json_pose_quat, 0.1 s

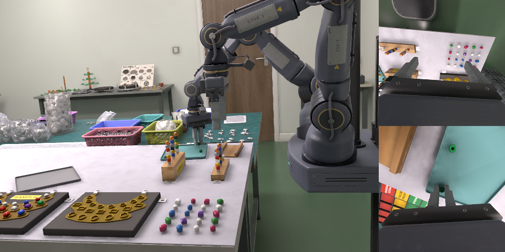R 536 -204 881, -1 0 -100, 83 56 -1, 12. L 363 330 1079, 0 0 -100, 0 100 0, 110. Base. Camera 208 1390 1297, 22 -95 -21, -98 -20 -8
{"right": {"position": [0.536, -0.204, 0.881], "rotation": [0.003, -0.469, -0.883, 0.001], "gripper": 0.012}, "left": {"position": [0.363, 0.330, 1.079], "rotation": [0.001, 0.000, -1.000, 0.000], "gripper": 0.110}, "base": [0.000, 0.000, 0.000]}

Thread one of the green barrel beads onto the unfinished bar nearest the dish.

{"right": {"position": [0.532, -0.195, 0.901], "rotation": [0.003, -0.454, -0.891, 0.002], "gripper": 0.000}}
